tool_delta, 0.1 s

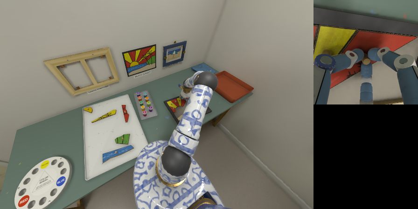R 265 758 692, 14 95 29, 99 -16 3, 11, tips 0 -12 146, 11 6 147, -12 9 146. Base. Head -29 51. Camera 801, 0 78 63, 100 0 0

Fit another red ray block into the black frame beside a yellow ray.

R500500499500500500504t500497500i501501500m498501500 B500500500
